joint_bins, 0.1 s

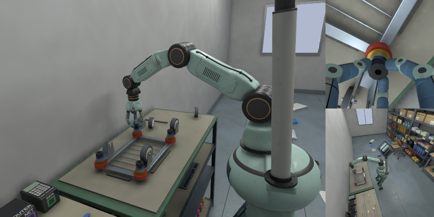R joints 12 51 64 2 59 -9, 619 -136 101, 0 0 -100, 100 -7 0, 25, tips 0 -23 146, 17 8 145, -14 15 145. Torso joints 301. Base. Camera 15 852 607, 38 -86 -34, -92 -39 -4

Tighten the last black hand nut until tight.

128 128 128 128 128 128 18 128 124 130 133 128 130 126 135 131 128 128 128 128
